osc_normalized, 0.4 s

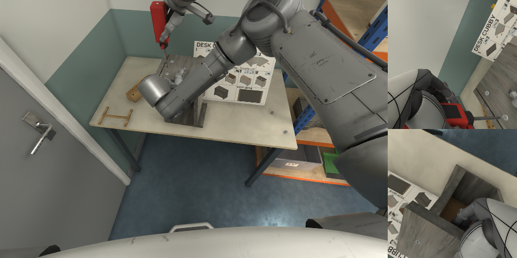R 710 -21 1088, 92 -40 0, 0 0 -100, 45, tips 14 20 134, 25 81 135, 7 81 135, -11 82 131. L 718 36 1258, 9 53 -84, -98 21 3, 35, tips 14 -24 134, 25 -76 136, 6 -76 135, -11 -75 131. Base. Head -5 56. Camera 129 -6 1573, 55 -5 -83, -9 -100 0

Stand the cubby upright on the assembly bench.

[-0.341, 0.155, -0.008, 0.028, -0.013, 0.002, 0.13, 0.000, 0.000, 0.000, 0.000, 0.000, 0.000, 0.000, 0.000, 0.000, 0.000, 0.000, 0.000, 0.001, -0.003, 0.000, 0.000, 0.000, 0.000, 0.61, 0.000, 0.000, 0.000, 0.000, 0.000, 0.000, 0.000, 0.000, 0.000, 0.000, 0.000, 0.000, 0.000, 0.000, 0.000, 0.000, 0.000]
